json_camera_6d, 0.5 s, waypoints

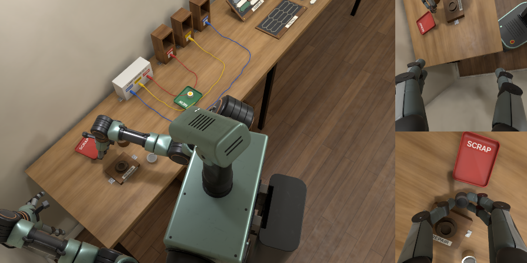R -406 82 1489, -22 42 88, 14 -88 46, 20, tips 0 -19 146, 12 18 146, -12 17 147. L -500 280 1168, 14 10 98, 59 79 -17, 126, tips 0 75 145, 12 -74 147, -12 -74 147. Base. Camera 1368, -5 -52 -85
{"right": {"position": [-0.406, 0.082, 1.489], "rotation": [-0.964, -0.229, -0.135, 0.145, -0.878, 0.456], "gripper": 0.020, "thumb": [0.000, -0.019, 0.146], "index": [0.012, 0.018, 0.146], "middle": [-0.012, 0.017, 0.147]}, "left": {"position": [-0.500, 0.280, 1.168], "rotation": [0.795, -0.605, -0.050, 0.590, 0.790, -0.167], "gripper": 0.126, "thumb": [0.000, 0.075, 0.145], "index": [0.012, -0.074, 0.147], "middle": [-0.012, -0.074, 0.147]}, "base": [0.000, 0.000, 0.000]}

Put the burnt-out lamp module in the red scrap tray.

{"right": {"position": [-0.470, 0.051, 1.535], "rotation": [-0.831, -0.481, -0.281, 0.322, -0.825, 0.464], "gripper": 0.005, "thumb": [0.000, -0.010, 0.143], "index": [0.012, 0.011, 0.145], "middle": [-0.012, 0.010, 0.144]}, "left": {"position": [-0.500, 0.280, 1.168], "rotation": [0.795, -0.604, -0.049, 0.590, 0.790, -0.167], "gripper": 0.126, "thumb": [0.000, 0.075, 0.145], "index": [0.012, -0.074, 0.147], "middle": [-0.012, -0.074, 0.147]}, "base": [0.000, 0.000, 0.000]}
